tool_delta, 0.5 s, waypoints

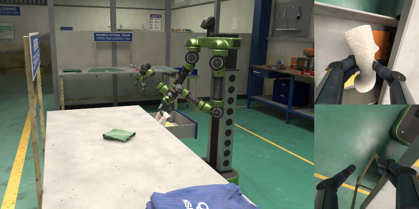R -154 538 2787, 0 100 0, 77 0 -63, 50, tips 0 -34 145, 12 33 146, -12 33 147. L 58 632 2272, -23 97 -8, -92 -24 -31, 7, tips 0 12 143, 12 -12 144, -12 -13 145. Base. Camera 1441, 0 23 97, 100 -1 0

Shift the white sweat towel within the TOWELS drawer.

R500500500500501499499t500500500i500501500m500501500 L501500517500500500493t500481490i500515493m500518493 B500500500
